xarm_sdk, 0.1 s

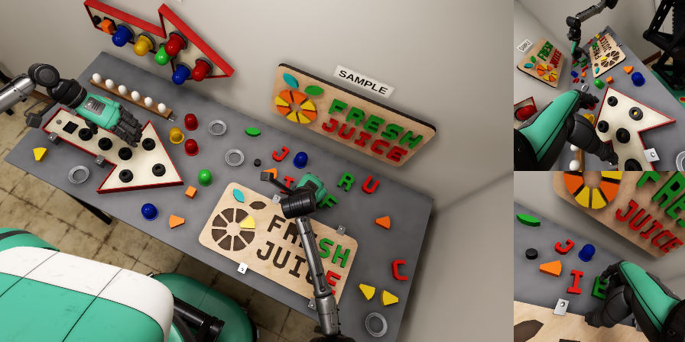R 540 -169 52, 1 6 -100, 98 -21 0, 45, tips 15 6 124, 16 87 125, 6 44 74, -10 40 66, -21 39 59. L 423 346 146, 1 -1 -100, -17 99 -1, 96, tips 15 12 123, 21 -106 124, 4 -106 125, -13 -107 122, -28 -104 102. Base. Camera 158 -150 960, 39 12 -91, 43 -90 7
right.set_servo_cartesian([540.3, -169.4, 52.0, -180.0, -3.7, 77.8])
right.set_gripper_position(397)
right.move_thumb(14.7, 5.6, 124.3)
right.move_index(15.5, 87.2, 125.5)
right.move_middle(6.5, 43.5, 74.0)
right.move_ring(-10.0, 40.0, 65.9)
right.move_little(-21.0, 39.4, 59.5)
left.set_servo_cartesian([423.5, 346.1, 146.5, -179.4, 0.7, -170.1])
left.set_gripper_position(850)
left.move_thumb(15.1, 12.0, 123.1)
left.move_index(21.1, -105.7, 124.2)
left.move_middle(4.0, -106.2, 125.3)
left.move_ring(-12.5, -106.9, 121.6)
left.move_little(-28.1, -104.4, 102.2)
base.move(0.0, 0.0, 0.0)

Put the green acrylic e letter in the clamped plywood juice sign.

right.set_servo_cartesian([565.9, -187.5, 43.5, -180.1, -1.1, 83.9])
right.move_thumb(14.6, 5.7, 124.3)
right.move_index(15.6, 87.4, 125.5)
right.move_middle(6.5, 43.5, 74.1)
right.move_ring(-10.1, 40.0, 66.0)
right.move_little(-21.3, 39.4, 58.9)
left.set_servo_cartesian([423.5, 346.2, 146.4, -179.4, 0.7, -170.1])
base.move(-0.1, 0.1, 0.0)
